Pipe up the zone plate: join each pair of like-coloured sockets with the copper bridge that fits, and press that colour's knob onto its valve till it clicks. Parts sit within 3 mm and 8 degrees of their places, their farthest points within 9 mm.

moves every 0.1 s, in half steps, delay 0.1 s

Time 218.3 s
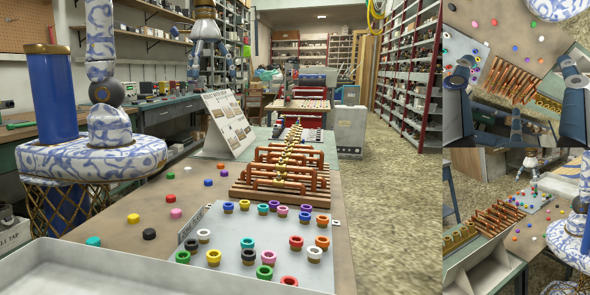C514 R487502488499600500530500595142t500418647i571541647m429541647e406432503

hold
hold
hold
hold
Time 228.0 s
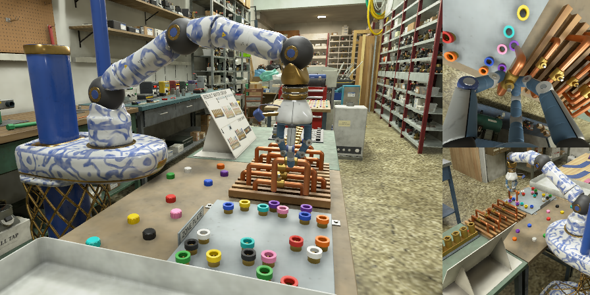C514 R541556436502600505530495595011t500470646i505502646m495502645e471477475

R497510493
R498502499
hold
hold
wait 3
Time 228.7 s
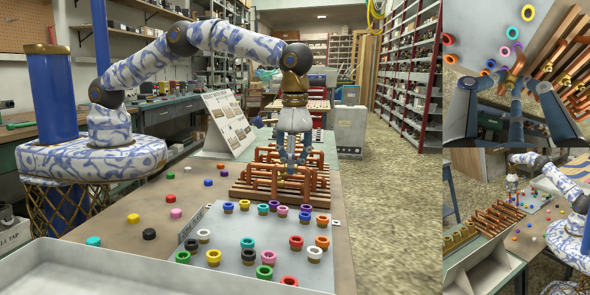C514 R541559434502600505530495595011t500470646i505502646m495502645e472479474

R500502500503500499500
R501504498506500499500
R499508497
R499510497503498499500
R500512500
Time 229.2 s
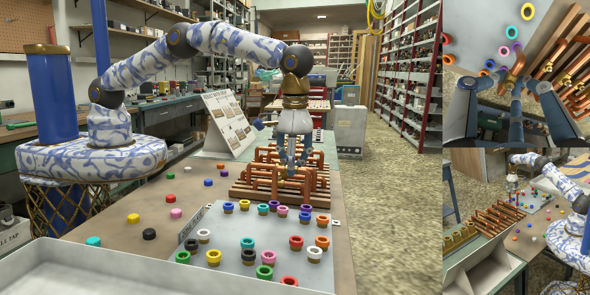C514 R541560434502600507530492595011t500470646i505502646m495502645e472480473

R500510500
R500508500
R500506500
R500504500
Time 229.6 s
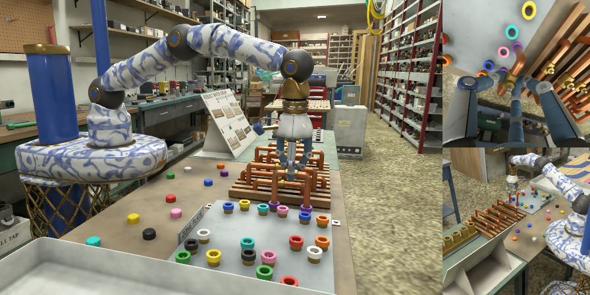C514 R541562434502600508529492595011t500470646i505502645m495502645e472481472

hold
hold
hold
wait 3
R500502500
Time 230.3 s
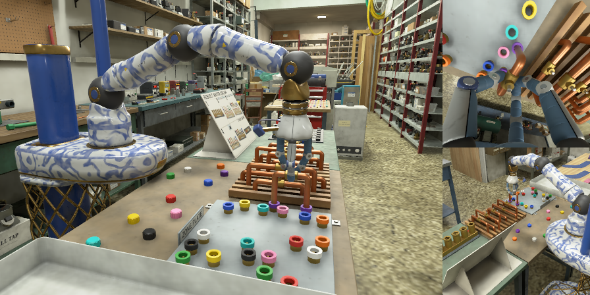C514 R541563434502600508529492595011t500470646i505502646m495502645e472481472

R500506500t500516494i481489486m519489486
R498506499t500506498i493496496m507496496
R498506499t500499500i501500500m499500500
R498506499t500499500i501500500m499500500
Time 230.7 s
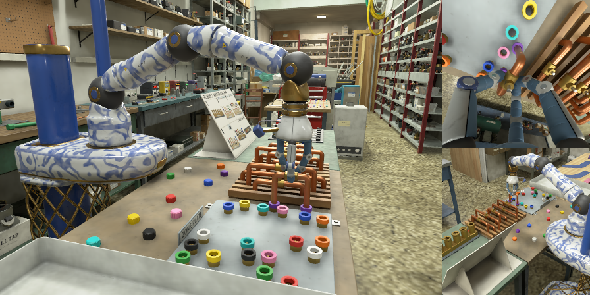C514 R541564434502600508529492595014t500469646i506503646m494503646e472482472

R499504497t500499500i501501500m499501500
Rt500498500i501501499m499501499
R498496499t500494500i506503499m494503499
R498482499t500490500i518510499m482510499
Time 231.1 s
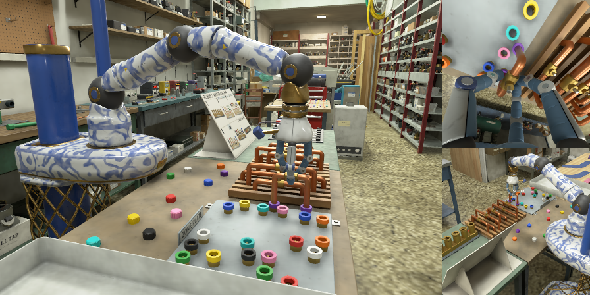C514 R541564434502600508529492595018t500467646i508505646m492505646e473482472

R499466497t500502500i512506500m488506500
R499460497t500506500i507504501m493504501
R498464496497500501500t500508500
R498472496t500505500m501500501
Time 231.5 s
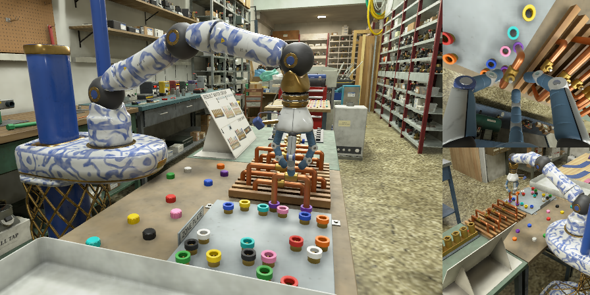C514 R541557433502600507529492595037t500468646i520511646m479511646e471479472

R498478496494500501500t500505500
R499488494493500503500t500505500i499500500
R499496494493500503500t500501500i498499500m502499500
R499502494t500504500i496498500m504498500
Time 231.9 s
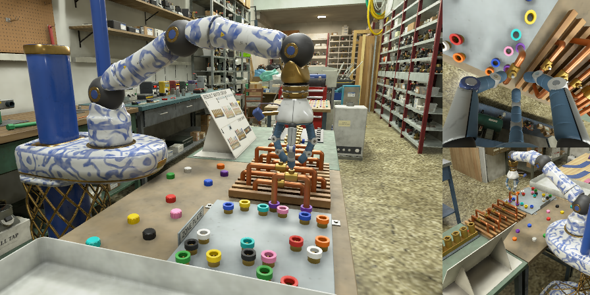C514 R541554432501600503529497596032t500473646i520511646m481511647e471478473

R498504496496500502500t500504500m504498500
R499506497i496498500m505497500
R501504498497500501500t500504500i496498500m505497500
Rt500504500i496498500m505497500
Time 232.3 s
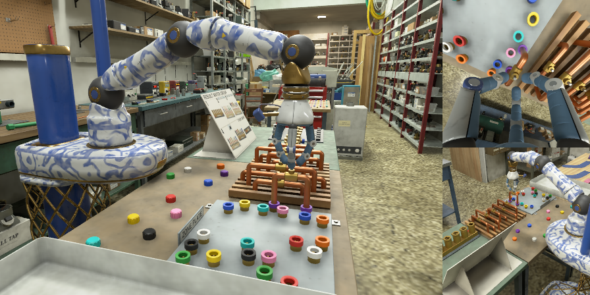C514 R540555431500600501529499596023t500477646i516509646m485509647e472479473

Rt500504500i496498500m505497500
Rt500504500i496498500m505497499
Rt500504500i496498500m505497499
Rt500504500i496497500m505497500
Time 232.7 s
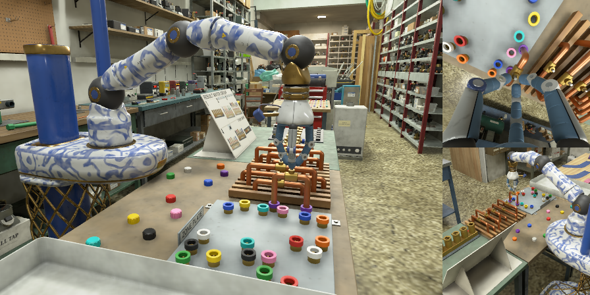C514 R541555431500600501529499596012t500482646i511507647m491505646e472479474

Rt500504500i496497500
Rt500504500i496497500m503498500
Rt500504501i495497500
Rt500504500
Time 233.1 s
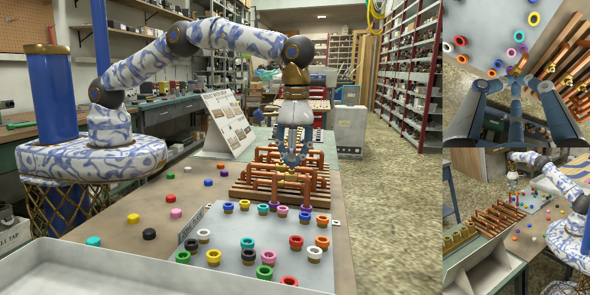C514 R541555431500600501529499596002t500488647i508504648m494502647e472479474

Rt500505500
R500502500t500506500
R500506500t500506500
R499512497t500504498i493497496m506497497
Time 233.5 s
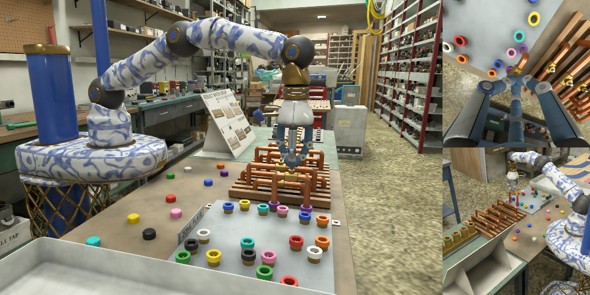C514 R541555431500600501529499596000t500492648i507504648m494503648e472479474

R499518497t500506496i488494494m511494494
R501524498i489494494
R502532501i490495495
R503538502i489494494
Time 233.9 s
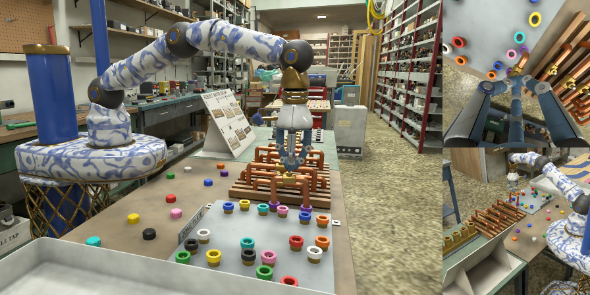C514 R540558431500600500529500596000t500493646i505503648m495503647e472480473

R499528502t500506497i489495494m511494494
Rt500507496i489495494m513493492
R499526497t500508496i488495493m514493491
Rt500509495i486494492m515492490
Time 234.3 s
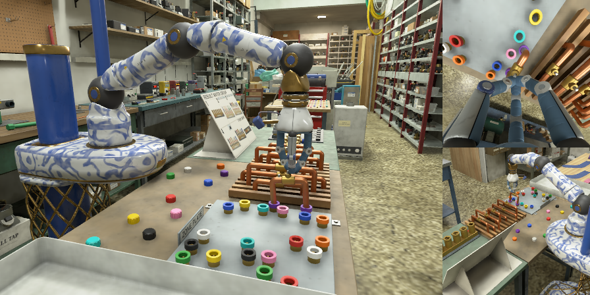C514 R540559431501600500529500596000t500493646i505502646m494503648e472480474

R498526499t500510495i485493492m516491490
R498530499t500511495i484492491m517491489
R498536499t500512494i483492490m518490488
Rt500512493i482491489m519489487
Rt500513493i482490488m520489486
R494528501t500514492i481490487m521488485
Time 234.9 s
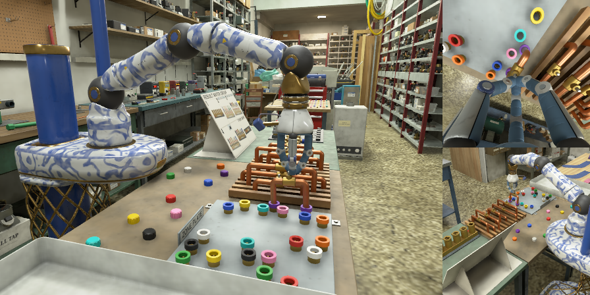C514 R541560431501600500529500596000t500493646i505502646m494503647e473480473

Rt500515492i480489487
Rt500516491i479489485m523487483
R492524502
R493504503500502500500t500508494i487494491m514493489
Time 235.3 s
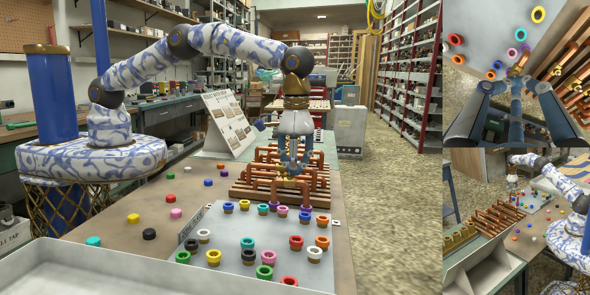C514 R541560431501600500529500596000t500493646i505502646m494503647e473481473

R495482507t500492499i505504499m496503497
R491468516t500482501i516511501m484510500
R483464532500502500500t500483501i517511501m483510500
R471474553500506500500t500489501m487508501
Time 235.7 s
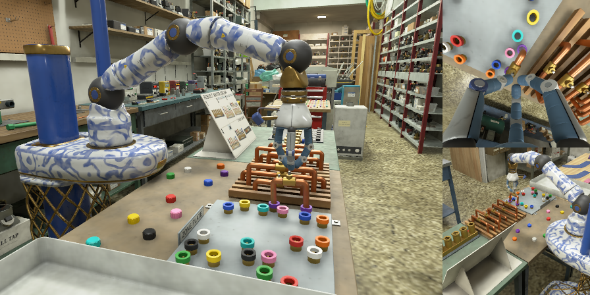C514 R540556433501600499530500595018t500481646i513508646m486508646e471477475

R461486570500508500500
R454500585500508500500e467430562
R452510591502508501500
R451518592502508501500
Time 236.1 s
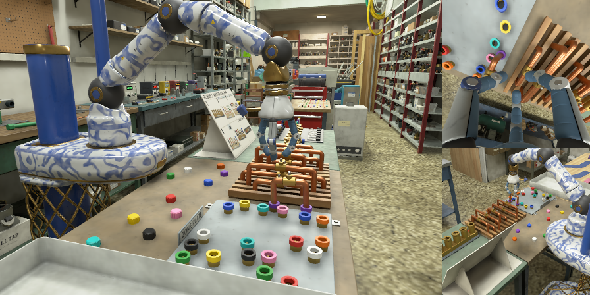C514 R532554449502600499535500594037t500474646i523513646m477513646e465462486

R449524591501510503500
R449526591501510503500
R452528591502508501500
R451532588502508501500
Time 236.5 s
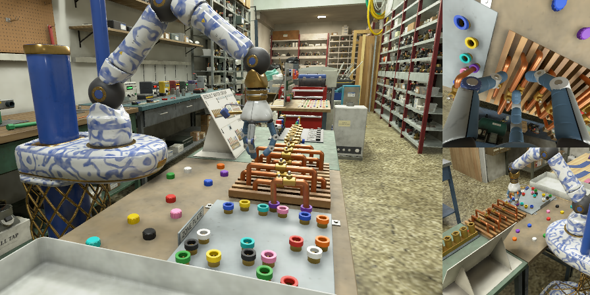C514 R520560471501600499542500591037t500474646i523513646m477513646e456451499

R451534588502508501500
R453536589502508501500
R454538587502508501500
R454542585501510503500
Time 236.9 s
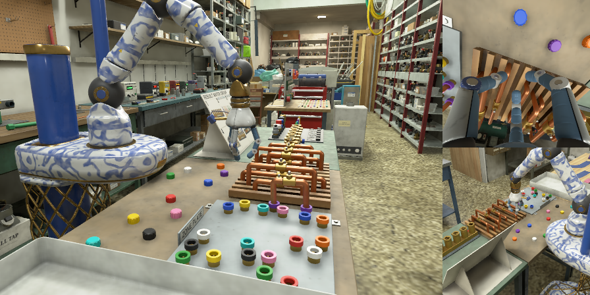C514 R509567490501600499548500588037t500474646i523513646m477513646e452447507

R455544583502508501500e498502542
R460544575502506501500
R469540559502506501500
R480530540
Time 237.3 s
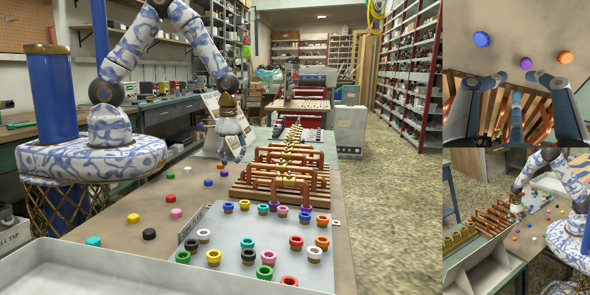C514 R502575505500600499552500585037t500474646i523513646m477513646e451448513

R486520524500502500500
hold
R498502503
hold
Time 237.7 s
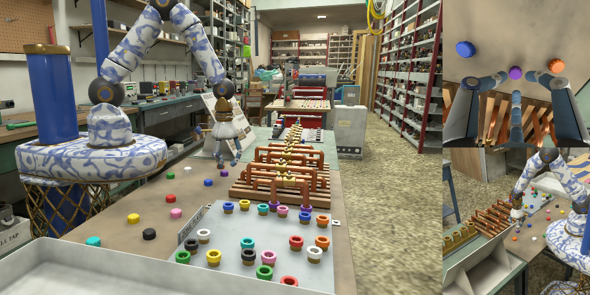C514 R499579509500600499554501584037t500474646i523513646m477513646e452449516

hold
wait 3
R499508497502500501500
R499516497
R499526497
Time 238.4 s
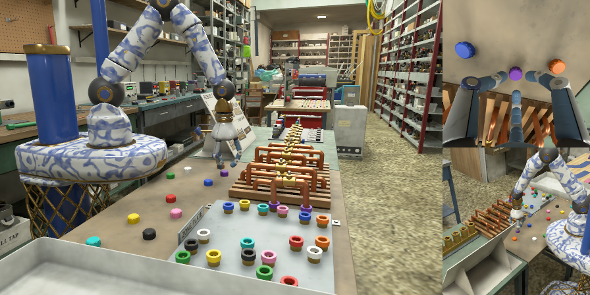C514 R499580509500600500554500584037t500474646i523513646m477513646e453449516

R498532499
R498528499
R500518500t500502500i498499500m502499500
R500508500t500504500i496498500m504498500
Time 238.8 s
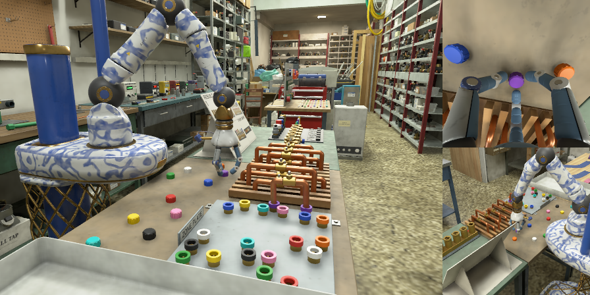C514 R499586508500600500554500584036t500474646i523513646m478513646e458453515

R500504500t500504500
Rt500504500i496498500m504498500
Rt500504500i496498500m504497500
R500500500t500504500i496498500
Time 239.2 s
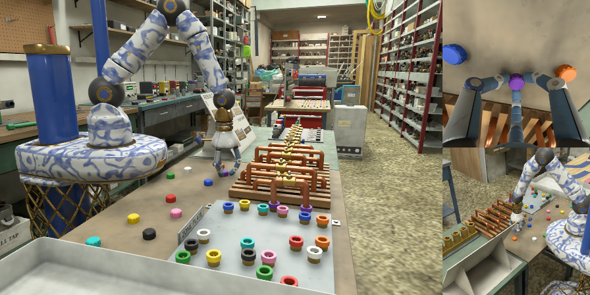C514 R499587509500600500554500584027t500479646i519511646m482511646e458453515

Rt500502500i496497500m504497500
Rt500503499i496497498m504498498
Rt500508496i489493494m511494494
Rt500514493i483490490m517490490
